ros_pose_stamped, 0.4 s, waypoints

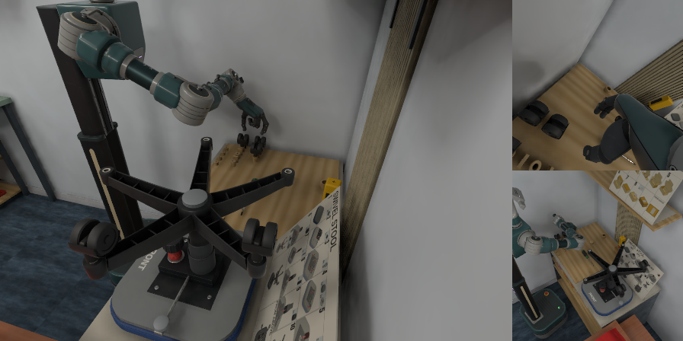R 516 100 906, -1 0 -100, 98 -18 -1, 61, tips 15 9 124, 24 85 126, 6 85 126, -10 40 66, -21 39 60. Base. Camera 592 -955 1429, -5 82 -57, 100 7 2
pose: {position: {x: 0.5160, y: 0.0995, z: 0.9058}, orientation: {x: -0.770, y: -0.639, z: 0.006, w: 0.002}}
gripper: {position: 0.0614}
thumb: {thumb_x: 0.0150, thumb_y: 0.0086, thumb_z: 0.1245}
index: {index_x: 0.0243, index_y: 0.0850, index_z: 0.1255}
middle: {middle_x: 0.0062, middle_y: 0.0850, middle_z: 0.1257}
ring: {ring_x: -0.0101, ring_y: 0.0404, ring_z: 0.0659}
little: {little_x: -0.0211, little_y: 0.0388, little_z: 0.0596}
base: {forward: 0.0000, left: 0.0000, turn_left: 0.000}

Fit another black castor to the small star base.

pose: {position: {x: 0.5274, y: 0.1486, z: 0.8475}, orientation: {x: -0.769, y: -0.639, z: 0.003, w: 0.002}}
gripper: {position: 0.0613}
thumb: {thumb_x: 0.0149, thumb_y: 0.0083, thumb_z: 0.1245}
index: {index_x: 0.0242, index_y: 0.0858, index_z: 0.1255}
middle: {middle_x: 0.0061, middle_y: 0.0859, middle_z: 0.1258}
ring: {ring_x: -0.0102, ring_y: 0.0405, ring_z: 0.0652}
little: {little_x: -0.0208, little_y: 0.0387, little_z: 0.0597}
base: {forward: 0.0001, left: 0.0001, turn_left: 0.000}
